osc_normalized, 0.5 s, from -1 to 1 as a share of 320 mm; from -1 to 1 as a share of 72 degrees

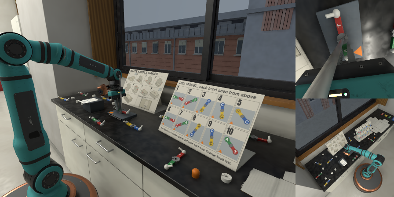R 547 107 849, 2 -17 -98, -99 -14 0, 15. Base. Camera 57 -864 1231, 58 76 -28, 80 -60 -1

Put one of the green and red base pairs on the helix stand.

[0.000, -0.001, 0.001, 0.000, 0.000, 0.000, 0.42, 0.000, 0.000, 0.000]
